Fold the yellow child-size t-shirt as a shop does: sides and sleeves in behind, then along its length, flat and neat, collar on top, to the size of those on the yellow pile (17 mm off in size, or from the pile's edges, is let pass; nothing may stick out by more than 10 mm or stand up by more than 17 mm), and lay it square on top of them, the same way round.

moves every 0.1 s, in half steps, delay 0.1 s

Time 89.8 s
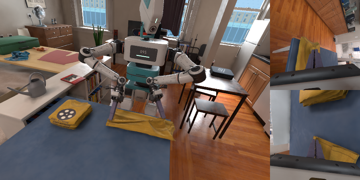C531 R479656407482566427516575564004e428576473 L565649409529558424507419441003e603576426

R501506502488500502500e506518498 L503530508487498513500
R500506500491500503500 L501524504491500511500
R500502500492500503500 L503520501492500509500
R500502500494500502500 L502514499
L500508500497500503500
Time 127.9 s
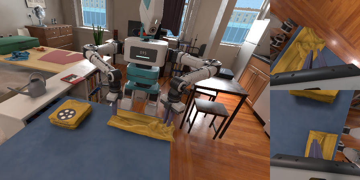C531 R486646409500600500524500597000e438567466 L564643389500600500556500417012e625566433

R502518499 L504532488498500501496
R502516499 L504532488e497506499
R502512499 L505524490500500500497
R502508499 L503514495
L501508497
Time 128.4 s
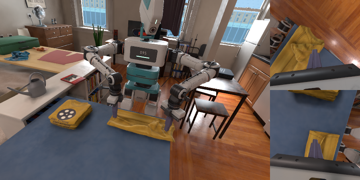C531 R486650409500600500524500597000e439569465 L565650387500600500556500417000e624568432

hold
hold
hold
R500506500 L500506500
R500514500 L500512500
R500524500e507504496 L500522500
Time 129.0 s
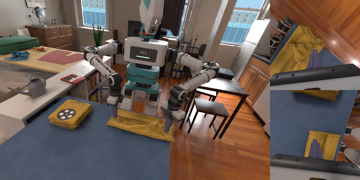C531 R487652409500600500524500597000e439570465 L565652387500600500556500417000e623569432

R500530500e505508496 L500528500
R500530500 L500530500
R498528501 L500528500
R500522500 L500524500
R500518500 L500518500
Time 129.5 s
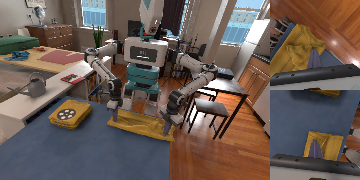C531 R487659409500600500524500597000e440573465 L565659387500600500556500417000e622572431

R500512500 L500512500
R500508500 L500506500
R497504499
R495500497 L501500497
R492500496 L504500492
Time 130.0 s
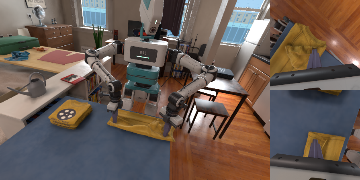C531 R486661408500600500524500597000e440574465 L566661386500600500556500417000e622573431

R489500493 L507500489
R487500492 L509500489
R487500492 L509500489
R487500494 L509500489
R485500492 L509502489
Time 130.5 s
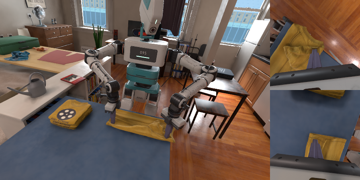C531 R483661406500600500524500597000e440575465 L568661383500600500556500417000e622573431

R485500492 L509502489
R487500492 L509500489
R489500491 L509500489
R489500493 L508500491
R492500494 L504500492
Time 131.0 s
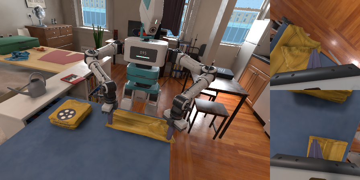C531 R479661404500600500524500597000e439575465 L570661380500600500556500417000e622574431

R494500496 L503500495
hold
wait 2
R500498500500500500540 L500498500500500500540
R500492500500496500540 L496480506500500500540
R500482500500492500540 L489460516500498500540
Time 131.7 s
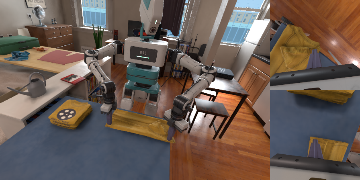C531 R478661404500600500524500597000e439575465 L570660380500600500556500417000e622573431

R500472500500486500532e496494501 L472456541500496500540e510472505
R499468498500482500500 L454464564500492500540e508472504
R499476498500480500500e499476498 L445482580500490500523
R499484498500478500500 L445500582500488500500
R500490500501478502500 L458520565502488499500
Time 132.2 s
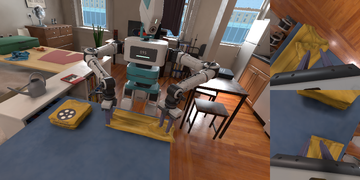C531 R478654404500600500508500600043e438571465 L560652395500600499561499421042e623569432

R499492498500478500500 L473532539503490501500
R499494498500476500500 L487538517
R499494498500478500500 L495536504
R499494498500478500500 L500526500500500500500e495504497
R499494498500478500500 L500512500
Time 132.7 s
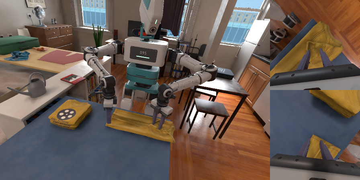C531 R478652403500600500487500599043e439571465 L555660403500600500566500424042e621572431

R499496498500476500500 L500492500500496500500
R499496498500476500500 L497476499500492500500
R499496498500478500500 L486466490500484500500
R499496498500478500500 L475466483500476500500
R499498498500478500500 L468482479500470500500
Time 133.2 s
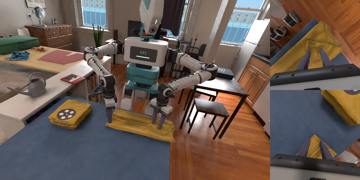C531 R478650403500600500465500594043e439571465 L553655401500600500572500431042e619569430

R499500498500478500500 L463500479500470500500
R499500498500478500500 L473518484500474500500
R499500498500476500500 L484530491500480500500
R500500500500476500500 L494532496500488500500
R500500500500478500500e500496500 L497528499500494500500
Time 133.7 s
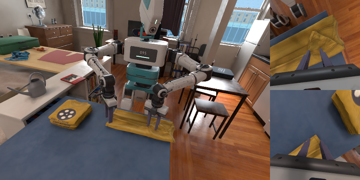C531 R478650402500600500445500584043e439571465 L546658397500600500587500450042e611572428

R497500499500478500500 L500518500
R499500498500478500500 L500504500
R500502500500478500500 L499486503500498500500
R499502498500478500500 L494468506498496501500
R500502500500478500500 L478454516498494501500
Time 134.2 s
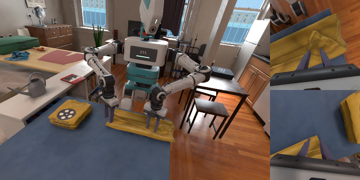C531 R478650402500600500428500570043e439571465 L545659398500600500588500453042e611572428

R500502500500480500500 L459450529498492501500e484470497
R499504498500480500500e499500498 L438458542498492501500e466474492
R499502498500478500500 L423466553496492501500e448480490
R500502500500478500500 L413476561497490503500e440484491
R498506501500478500500 L411484562499488503500e430492492
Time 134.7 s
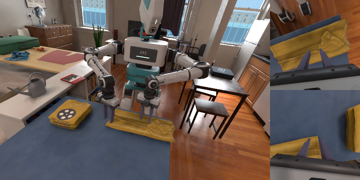C531 R478651402500600500416500554043e439571465 L530648408499600497591499459042e601565426

R497506499500478500500 L411492562498488501500e420494495
R499506498500480500500 L411500562496490501500e420496500
R500506500500480500500 L412506559497490503500
R500504500500482500500 L413510556499490503500
R500504500500484500500 L421514554498492501500
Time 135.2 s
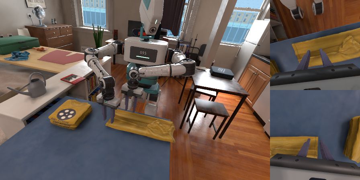C531 R477653402500600500407500536043e440573465 L506647425498600494595500470042e578566426

R500504500500486500500 L430518549496492501500
R499504498500490500500 L442522541497492503500
R499502498499492498500 L453522530497496503500e454506515
R500502500 L468518519496498501500
R500500500500498500500e499492503 L482512510496500501500
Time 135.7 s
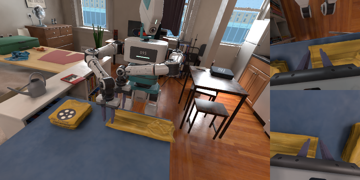C531 R477654402500600500403500525043e439574465 L489652437498600491597500475042e562568431

L492506503
hold
L500502500
hold
R498502501 L500502500
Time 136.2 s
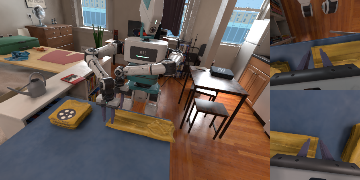C531 R477654401500600501403500525043e440573465 L488654438498599490597500475042e561568431

R498510501499500498500 L498510501501500497500
R496518501498500494500 L496518501504500494500
R494522502497500492500 L494524502506500492500
R494524502497500492500 L494524502505500490500
R496522501498500494500 L496522501504500492500
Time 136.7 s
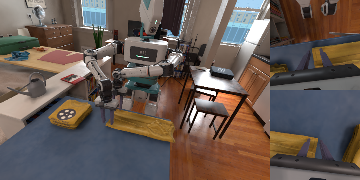C531 R476658402505600499403505525043e437576467 L486658438504600494597495475042e556572433

R500520500499500496500 L498520501503498495500
R502516499 L500514500
R500512500 L500510500
L500508500
R500504500
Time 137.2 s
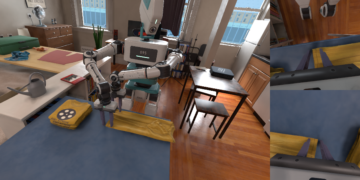C531 R476662402507600498403507525043e436578467 L486662438506600495597493476042e554575434

hold
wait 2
R508504497500500500493 L508504497500500500493
R516504497 L516504497
R520502496 L521504495
R520502496 L519502494502502499493
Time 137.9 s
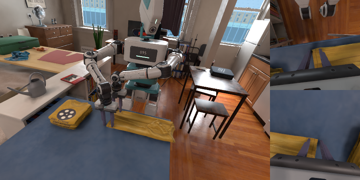C531 R479662401507600498403507525036e438578466 L489662438506600495597493476035e557575433

R514504497500500500493 L515502495
R510504499 L511504496500500500493
R506504500500498500493
L504504499500500500493
R500504500500500500493 L502504499
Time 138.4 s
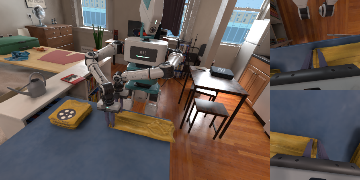C531 R481662401507600498403507524022e439579465 L491662437506600495597493476015e559574432

L500504500500500500494
R498504501501500502494
L500504500500500500496
R500506500502500499497
L500506500502500499497
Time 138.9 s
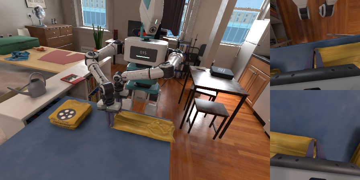C531 R481662401507600498403507524007e440579465 L491662437506600494597493476007e559574432

R498506501501500502497
hold
hold
R498506501500500500500
hold
R500504500 L502504499
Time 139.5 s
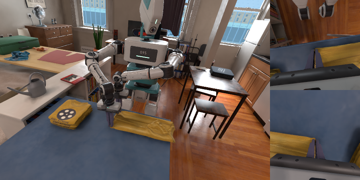C531 R481662401507600498403507524005e440579465 L491662437506600495597493476005e559574432

R502500499 L504500499
R506494498 L508494497501500502500
R511484496 L512484498499500504500
R518476496 L516474497500500506500
R521468495498500501500 L521468495500500506500
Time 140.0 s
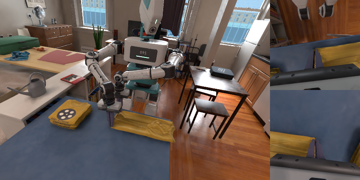C531 R483659400507600498403507524005e441577464 L493659436504600495597495476005e563572430

R527464493496500501500e511474494 L527466493500500506500
R534464493496500501500 L532464494498500507500
R535466492496500501500 L534464493498500507500
R535466490496500501500 L537466492497500505500
R533470491496500501500 L535472490499500504500
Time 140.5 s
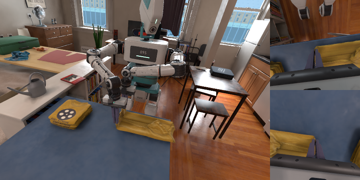C531 R491650398506600495403507524005e445572462 L501650434497600493597501476005e577566426

R527478493 L525480494499500504500
R518488496 L516488497e523484499
L508494497e504490501
Le498498501
hold
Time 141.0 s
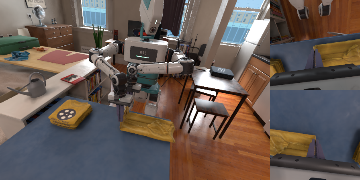C531 R496646397505600494403507524005e448570461 L506646433495600492597503476005e582563426

hold
R504496499498500501500 L504496499
R508490497 L508490497499500503500
R516480497498500501500 L516480497497500505500
R523472494498500501500 L521472495498500507500
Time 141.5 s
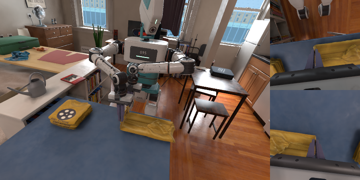C531 R498643396505600493403507524005e449569461 L508643433493599491597505476005e586562426

R529466492496500501500e520478496 L527466493501500508500
R534462493496500501500e525474494 L534464493501500508500
R535460492496500501500e526476496 L535462492499500509500
R535462492496500501500 L535462492497500509500
R535462490494500502500 L535462490499498509500
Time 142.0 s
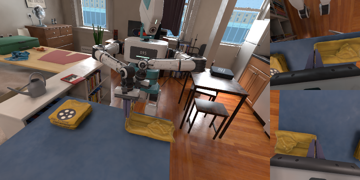C531 R507633394504599489403507524005e456563459 L517633430484598490596513476005e601559427

R537462490494500502500 L535462490499498509500
R537462490494500502500 L537464492499500511500
R537464492497500503500 L539464491499500511500
R539466491495500504500 L541466490499500511500
R541470490 L539470491499498509500e566494526
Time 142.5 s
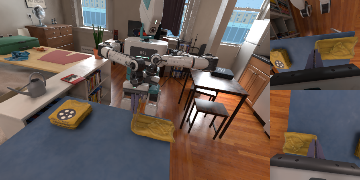C531 R517623392502599485403505524005e466559458 L527623428474596489594523476004e620557432

R539476491494500502500 L539476491499498509500
R537482490494500502500 L537482490499500509500
R533488491 L533488491501500508500
R527490493496500501500 L526492496500498506500
R517494494 L518494496
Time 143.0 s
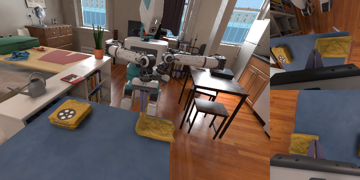C531 R527618389500598481403505524005e476557458 L537618425467593488593530477004e634559439

R509496497 L509496497499500503500
L503498497
R502500499 L502500499
hold
hold
hold
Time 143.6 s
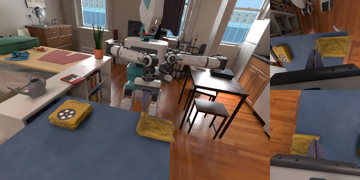C531 R528618389500598480403505524005e478557458 L538618425466593487592531477004e636559440

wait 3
R497500499
L498500501 B500500501
R496500501 L497500499 B500500503
L497500499 B500500504
R496500499500502500500 L496500501500502500500 B500500505
R494500500 L494500502 B500500506
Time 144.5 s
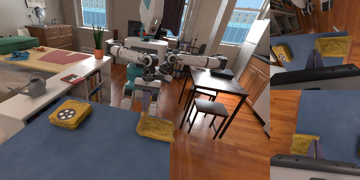C531 R529618389500598480403505524005e478557457 L539618425466593487592531477004e636559441

R492500501500502500500 L494500500500502500500 B500500507
R489500499500502500500e490494501 L491500499 B500500507
R485500501500502500500e487492500 L489500499501502502500 B500500508
R484500501500504500500 L489500499500504500500 B500500510
R484500501 L489500499500504500500 B500500511
